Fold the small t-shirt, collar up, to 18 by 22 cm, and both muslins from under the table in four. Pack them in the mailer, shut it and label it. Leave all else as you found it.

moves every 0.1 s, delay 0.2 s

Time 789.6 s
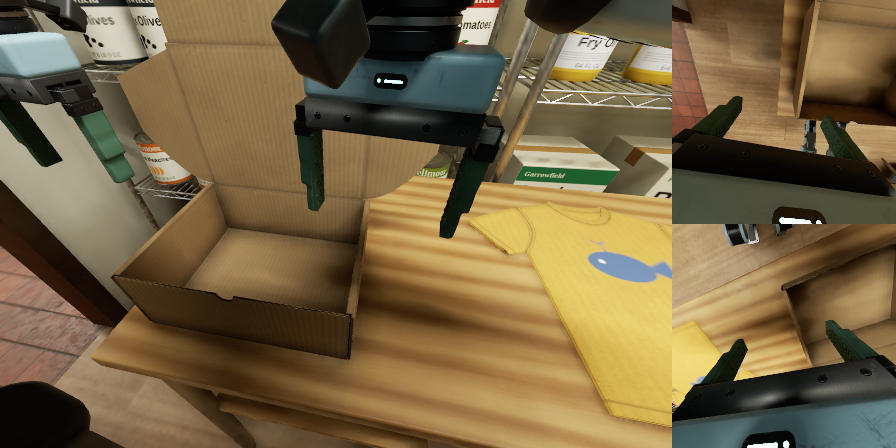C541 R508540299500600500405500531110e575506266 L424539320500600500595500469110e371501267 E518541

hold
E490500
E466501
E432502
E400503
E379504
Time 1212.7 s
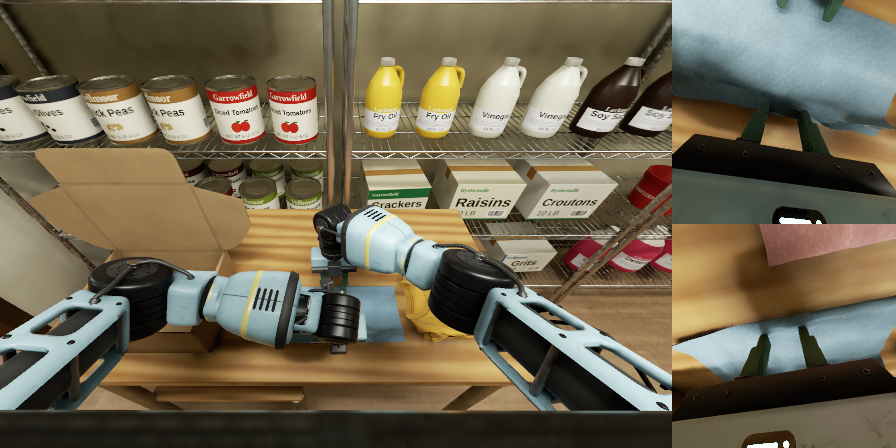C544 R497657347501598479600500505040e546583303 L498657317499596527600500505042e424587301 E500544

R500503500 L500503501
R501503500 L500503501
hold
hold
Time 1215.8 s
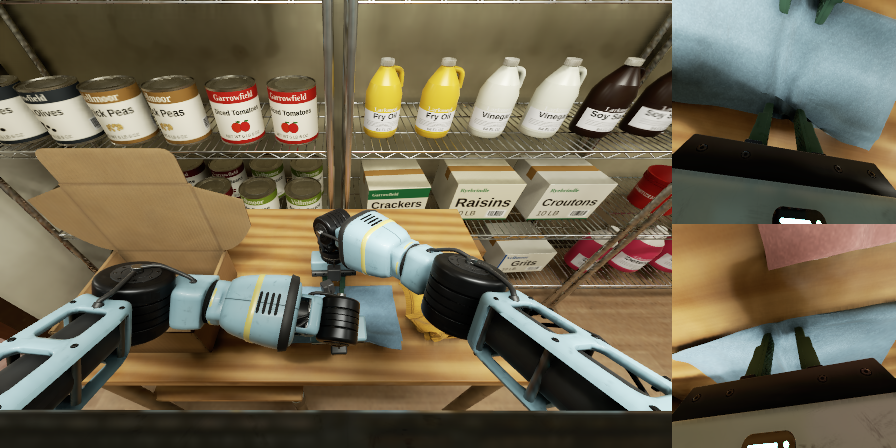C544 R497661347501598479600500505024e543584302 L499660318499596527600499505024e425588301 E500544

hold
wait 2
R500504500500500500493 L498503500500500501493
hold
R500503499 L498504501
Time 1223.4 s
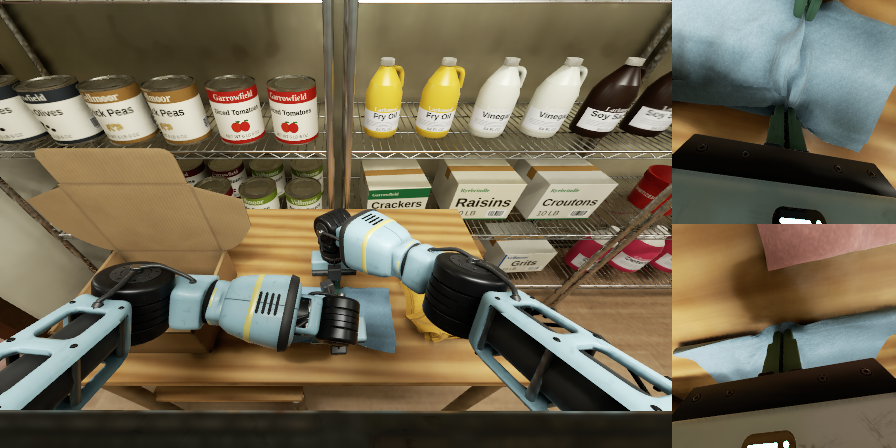C544 R497660347501598479600500505002e544584302 L499659318499596528600500505003e425588300 E500544

hold
hold
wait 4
R500499499 L500498500
R500496499 L500496500
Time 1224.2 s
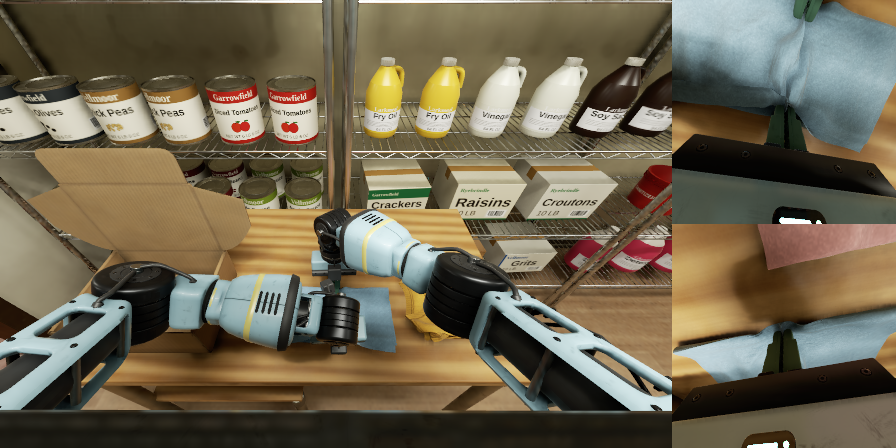C544 R497660347501598479600500505002e544584302 L499659318499596527600500505003e425588301 E500544

R500494500 L500494500
R500493500 L500493499
R500492500 L500491500
R500492500 L500492500
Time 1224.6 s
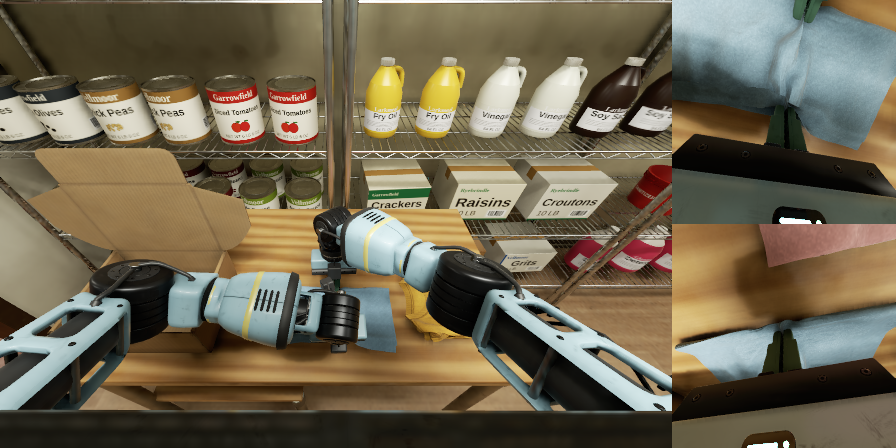C544 R497658347501598479600500505002e546583303 L499657318499596527600500505003e424587301 E500544

R500495500 L500495500
hold
hold
hold
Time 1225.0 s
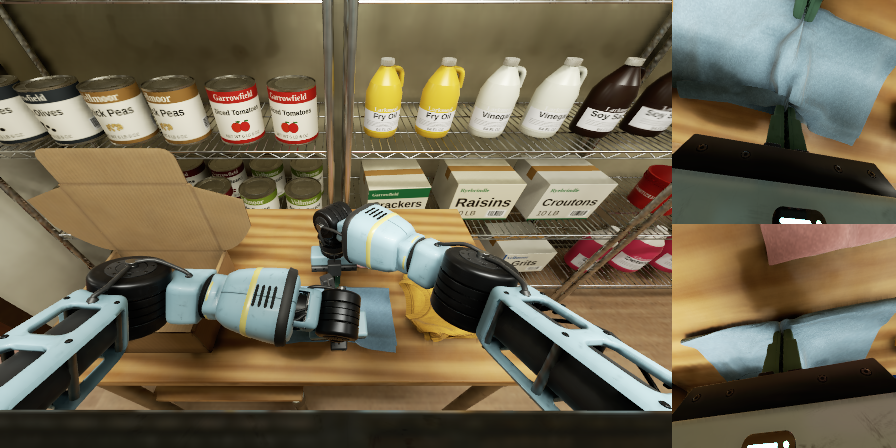C544 R497655347501598479600500505002e547582303 L499654318499596527600500505003e424586301 E500544

R500495499 L500496500
R500489499 L500490500
R501482500500501500500 L499484500499501501500
R501478500 L499480500
R501475501500502500500 L499477501500502501500e498485506
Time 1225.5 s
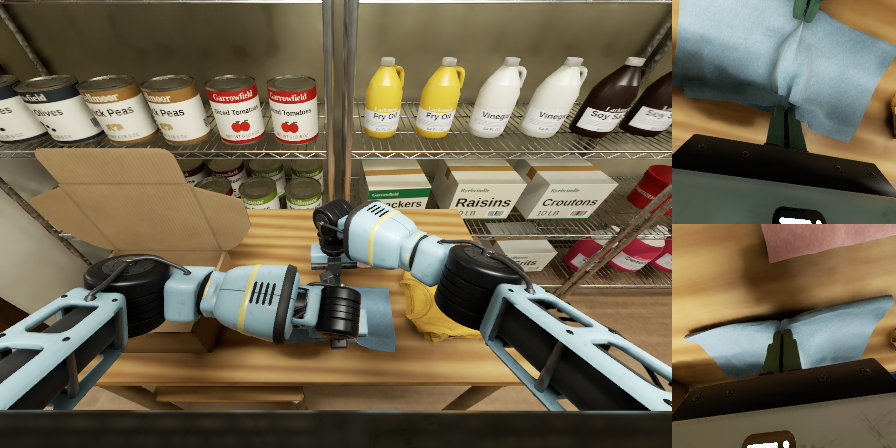C544 R498651347501598479600500504002e550581304 L498650318499596527600500505003e424584302 E500544

R501475501 L499476502500502500500e497484506
R501473502499503500500 L499475503500503500500
R502474503499503500500 L499475503500503500500
R503474504500503500500 L499474504500503501500
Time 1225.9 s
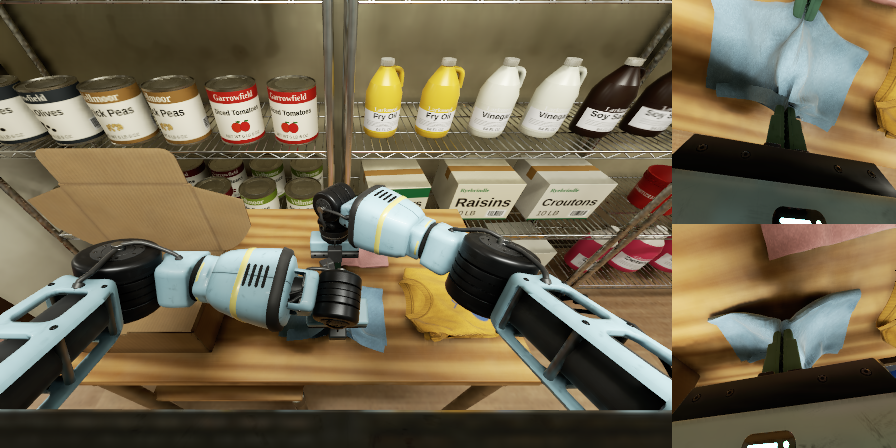C544 R498640348500598479600500501002e553577307 L498640319499596527600500501003e422578305 E500544

R503475505500503500500 L499475505500503500500
R503478505500504500500 L499477505500504500500
R503480505500505501500 L498480505500505501500
R504482504500508502500 L498482506500508502500
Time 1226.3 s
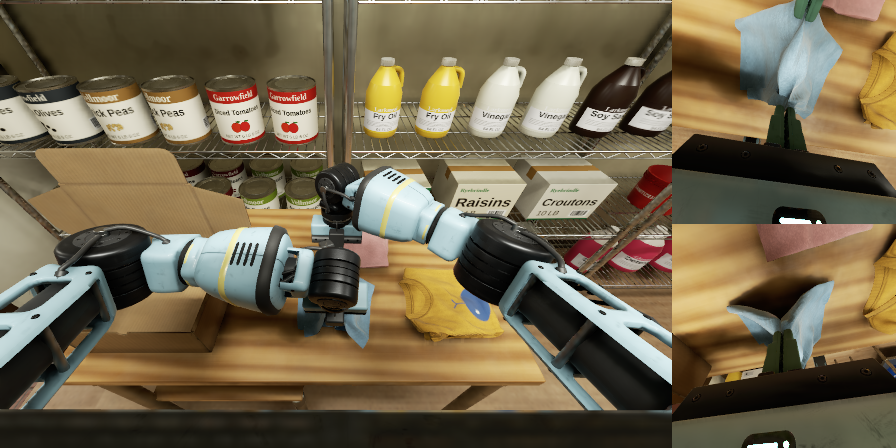C544 R499629350499598479600500496002e556572309 L498629321501596527600500496003e421573306 E500544

R505483505500510502500 L498483507500510503500e497483504
R505484505501511503500 L497484507501511503500
R506484505501511503500 L496484508501511503500
R507485505501511503500 L496485508501511503500
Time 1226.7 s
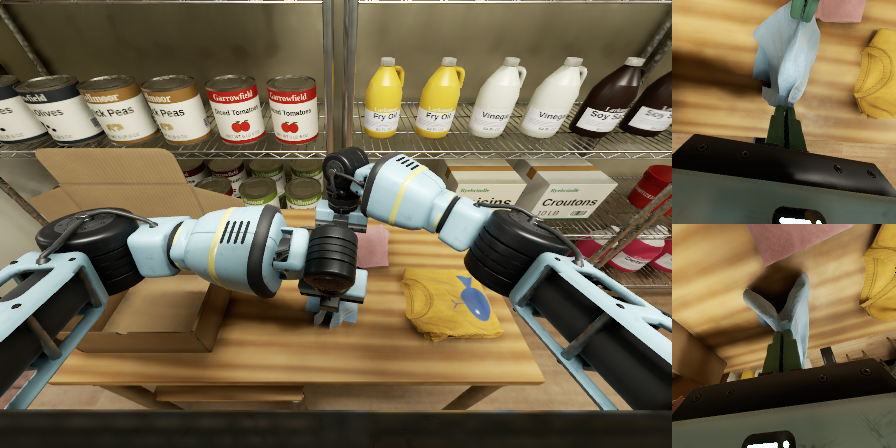C544 R501622352493598480598503483002e560570309 L497622323501596528598504483003e419566308 E500544

R508485505501511503500 L496486508501511503500
R508487505501511503500 L496487508501511503500
R508488505500511503500 L496488509501511503500
R508490505500511503500 L496490510501511503500
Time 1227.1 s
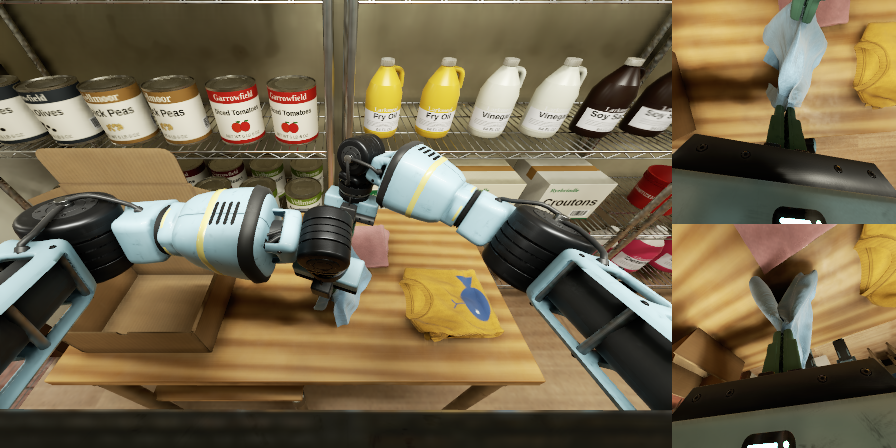C544 R504615354486598484594508467002e567569310 L495616327501596529594509467003e417561309 E500544

R508492505501511503500 L496491510501511503500
R508493505501511503500 L496493510501510503500
R508495505501511503500 L497495510501510503500
R507497504502511503500 L497497510502511503500
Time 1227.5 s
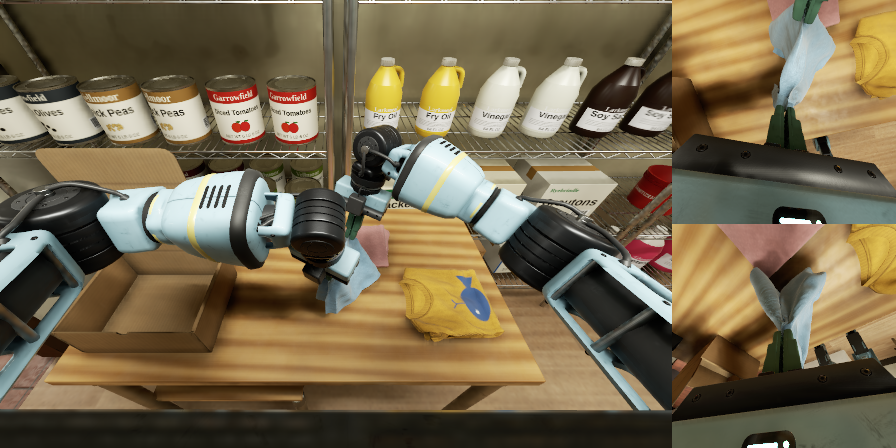C544 R508612356479597488587513452002e573568309 L493612331502595530587513452003e416558309 E500544

R506498504502510503500 L498497510503510503500
R503498502501506502500 L499498506502506502500
R501499501501502500500
hold
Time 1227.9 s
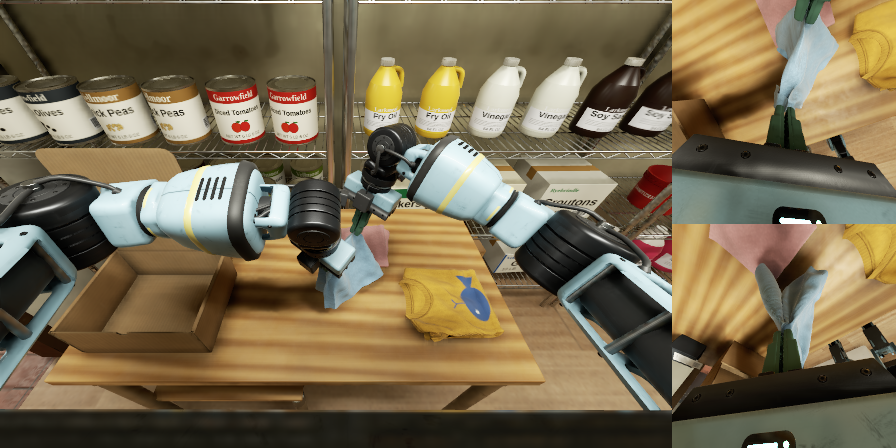C544 R510610358474596493579517441002e578570308 L492610335502595532579518442003e415556309 E500544

hold
hold
hold
hold
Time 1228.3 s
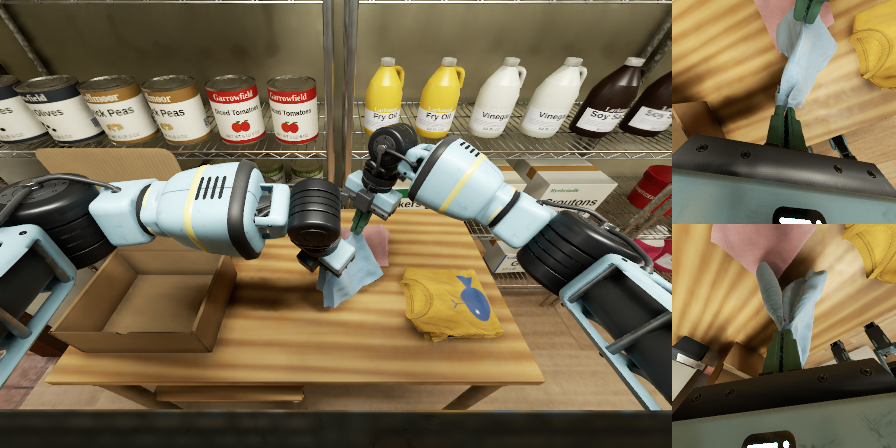C544 R510610358475597494579517441002e578570308 L492610335502595532579518442003e415556309 E500544

R500499501
hold
hold
hold
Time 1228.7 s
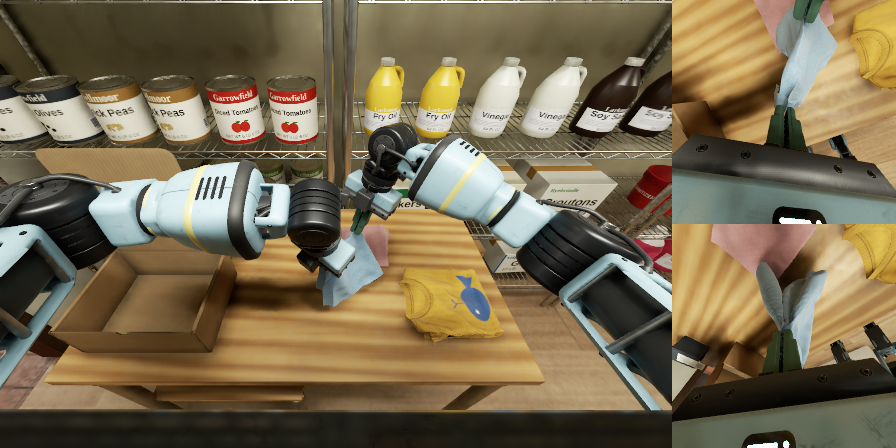C544 R510610358475597494579517441002e578569308 L492610335502595532579518442003e415556309 E500544

R502499501501505501500 L499499505501505501500
R505498503502509502500 L498498510502509502500
R507498504503511503500 L497498512503511503500
R507498504503511503500 L498498512503511503500
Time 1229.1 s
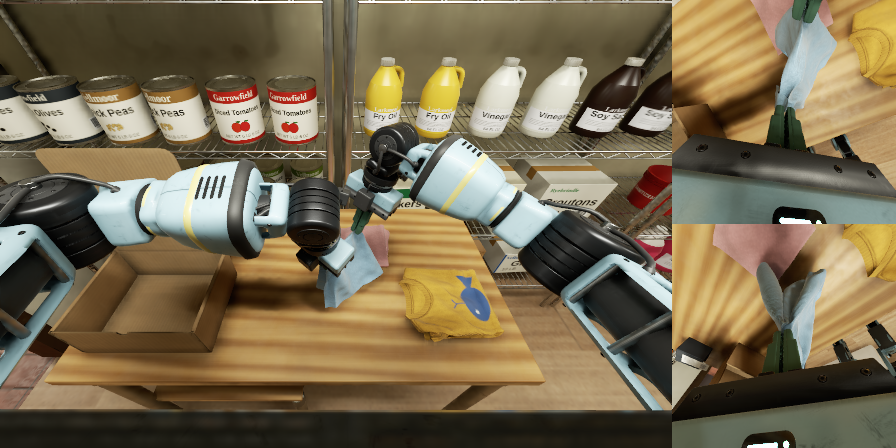C544 R511610358473596497575519437002e580570307 L492610337503594534575520437003e414555308 E500544

R506499504503511503500 L498498512503511502500
R506499504503511503500 L498498513503511502500e496493500
R506499504503511503500 L498498513503511503500
R506498504503511503500 L499498513504511503500
